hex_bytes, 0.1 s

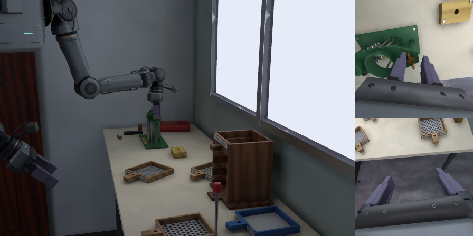R -362 418 1043, 70 67 25, 34 0 -94, 94. L -102 438 1898, 0 100 0, -10 0 -100, 34. Base. Camera 1408, 0 23 97, 100 0 0

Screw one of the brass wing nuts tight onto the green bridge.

800800800800800800000849844805800800800A39800800800
